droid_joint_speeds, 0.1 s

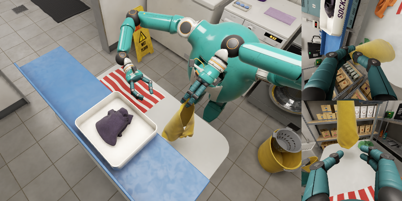R joints 52 83 -45 111 164 -37 3, 463 -143 1046, 20 96 -22, 98 -20 1, 40, tips 0 -29 145, 12 28 146, -12 29 147. L joints 146 66 -91 119 -95 76 -80, 483 82 1246, 75 -6 -66, -65 -24 -72, 0, tips 0 2 145, 12 1 146, -12 -3 147. Torso joints 460. Base. Camera 845 239 1809, -41 -37 -83, -70 72 2

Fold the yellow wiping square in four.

[0.00, 0.00, 0.00, 0.00, 0.00, 0.00, 0.00, 0.68, 0.000, 0.000, 0.000, 0.000, 0.000, 0.000, 0.000, 0.000, 0.000, -0.03, 0.05, -0.01, 0.16, -0.28, -0.07, 0.15, 1.00, 0.000, 0.000, 0.000, 0.000, 0.000, 0.000, 0.000, 0.000, 0.000, 0.000, 0.000, 0.000, 0.00]
